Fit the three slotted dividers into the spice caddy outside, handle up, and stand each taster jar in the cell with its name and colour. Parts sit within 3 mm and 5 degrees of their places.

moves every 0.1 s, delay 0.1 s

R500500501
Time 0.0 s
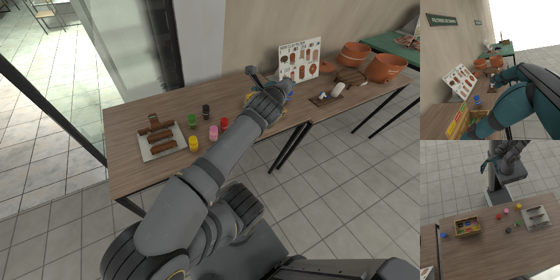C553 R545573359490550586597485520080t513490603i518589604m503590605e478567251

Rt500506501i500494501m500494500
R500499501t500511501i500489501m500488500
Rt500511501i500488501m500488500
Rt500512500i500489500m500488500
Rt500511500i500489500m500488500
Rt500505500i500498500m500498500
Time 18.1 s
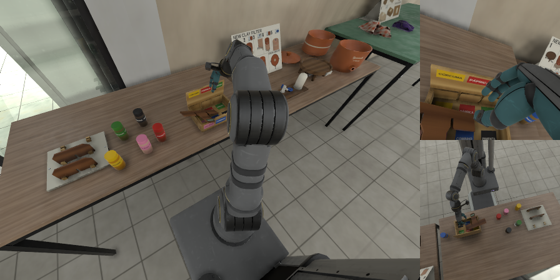C553 R496604396468594492494507600024t511521604i519558606m503558606e514549296

R503507492490517515500t501500500
R503507491490517515500
R503507491490516514500
R503506491489516514500
R503507491489516514500
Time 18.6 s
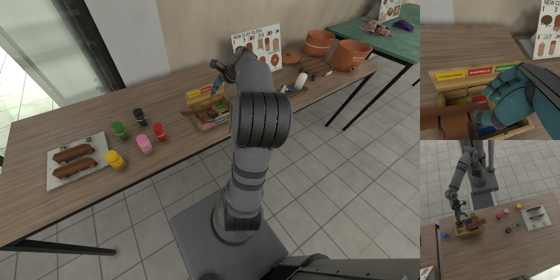C553 R497607392446584489516523596024t512521604i518558605m503558605e515548294

R503507491489517514500
R503507491490517514500
R503507491490517513500
R503507491489517513500
R502507491489517513500
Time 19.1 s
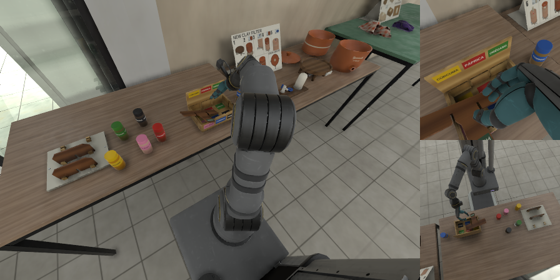C553 R498609388428569493532542585024t512521604i518558605m503558605e515548292

R502507491489517513500
R502507491489517513500
R502507490489517513500
R502507490489517513500
R502507490489517513500
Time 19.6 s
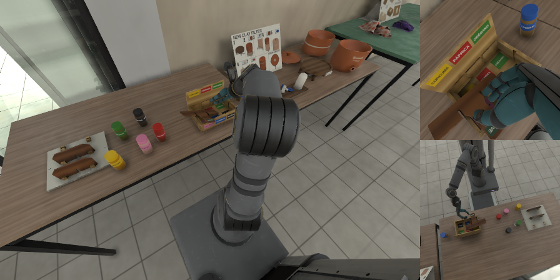C553 R498612384416554503541562567024t512521604i518558605m503558605e516547290

R502507490489517513500
R501507490489517513500
R501507490489517513500
R501507490488517512500
R501507490488517512500
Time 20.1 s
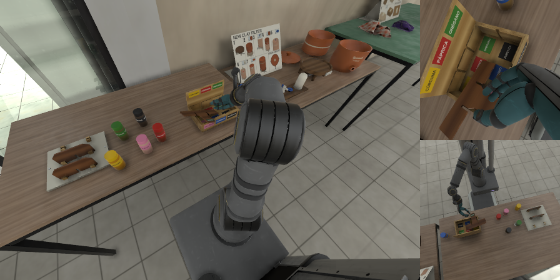C553 R499614380409538518542579544024t512521604i518558605m503558605e516546287

R501507490488517512500
R501506490489517513500
R501507490488517513500
R501506490488517512500
R500506490488517512500
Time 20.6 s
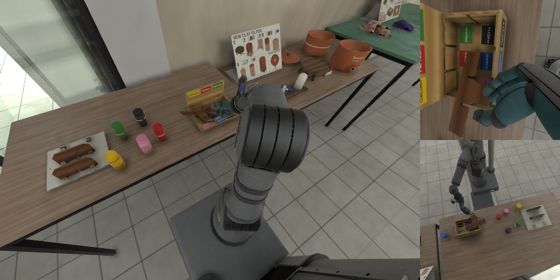C553 R499617376410526535534592519024t512521604i518558605m503558605e516546284

R500506491488517512500
R500506490488517512500
R500506490488517512500
R500506490488517512500
R500506490488516512500
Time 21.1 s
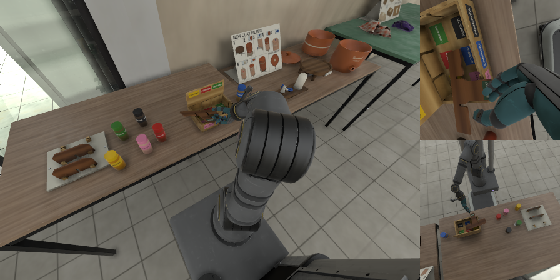C553 R500619372418519554519598495024t512521604i518558605m503558605e516546280

R500506491488516512500
R499506491488517512500
R499506491488517512500
R499506490488517512500
R500508490488516513500
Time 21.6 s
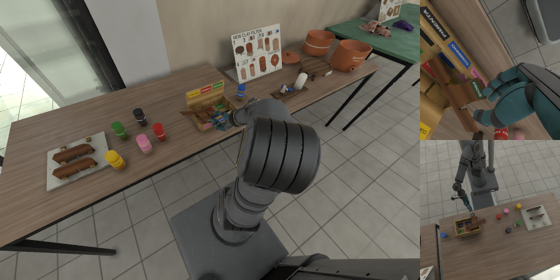C553 R500621369430516570498597476024t512521604i518558605m503558605e516545276

R500512491488516512500
R499521493491512509500
R499527496494507505500
R500523499
hold
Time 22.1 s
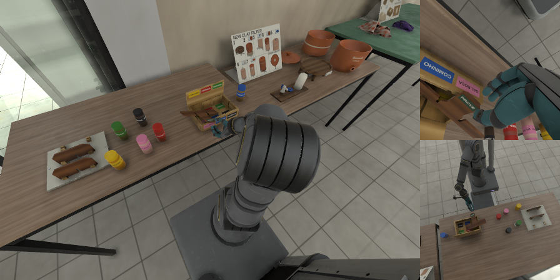C553 R500629366442518579480591465024t512521604i518558605m503558605e516545277

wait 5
R499500501
hold
hold
R499500501
hold
hold
R495502509t500505500i500496500m500494500
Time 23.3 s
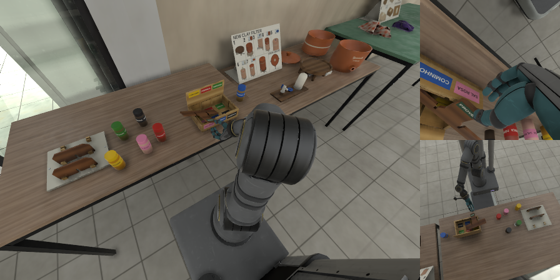C553 R500631366442518579480591464024t512521604i518558605m503558605e516546280

R489503517
R485505523m500494500
R485505523t500504500i500496500m500494499
R490504515t500504500i500496500m500494499
R495502508t500504500i500496500m500495500
